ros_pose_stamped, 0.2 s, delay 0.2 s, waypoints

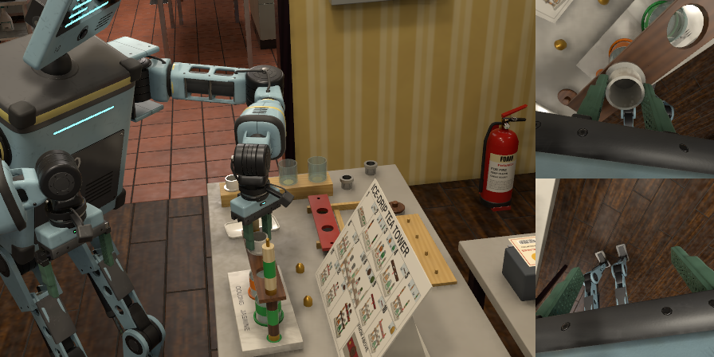R 420 -270 317, 0 0 -100, -10 -100 0, 110. L 496 155 177, 0 0 -100, -17 -98 0, 42. Base. Camera 1336 -854 1055, -55 69 -48, 80 60 -6
right_pose: {position: {x: 0.4197, y: -0.2700, z: 0.3165}, orientation: {x: 0.999, y: -0.049, z: 0.000, w: 0.000}}
right_gripper: {position: 0.1100}
left_pose: {position: {x: 0.4963, y: 0.1547, z: 0.1768}, orientation: {x: -0.996, y: 0.087, z: -0.001, w: 0.001}}
left_gripper: {position: 0.0417}
base: {forward: 0.0000, left: 0.0000, turn_left: 0.000}

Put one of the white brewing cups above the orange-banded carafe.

right_pose: {position: {x: 0.4193, y: -0.2698, z: 0.3172}, orientation: {x: 0.999, y: -0.049, z: 0.000, w: 0.000}}
left_pose: {position: {x: 0.4954, y: 0.1558, z: 0.1770}, orientation: {x: -0.997, y: 0.083, z: 0.001, w: 0.003}}
left_gripper: {position: 0.0557}
base: {forward: 0.0006, left: 0.0002, turn_left: 0.000}
